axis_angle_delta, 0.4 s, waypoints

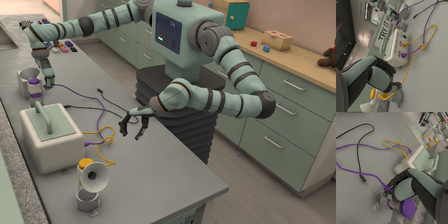R 554 -132 129, 3 -31 -95, -6 95 -31, 11, tips 15 27 104, 17 51 105, 2 50 106. L 433 345 151, 33 8 -94, -67 72 -17, 26, tips 12 -20 105, 18 -59 105, 4 -59 105. Base. Camera 836 1027 708, -53 -68 -51, -82 56 11

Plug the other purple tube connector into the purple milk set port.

right position: -0.7 -0.2 0.0; rotation: 0.03 -0.97 0.25 16.4; gripper: 2.1; thumb: -0.1 -0.5 0.0; index: 0.0 0.6 0.0; middle: 0.1 0.5 0.0
left position: -0.1 -0.1 0.1; rotation: 0.70 -0.55 -0.46 0.2; gripper: 2.6; thumb: 0.0 0.0 0.0; index: 0.0 0.0 0.0; middle: 0.0 0.0 0.0
base: 0.0 0.0 0.0
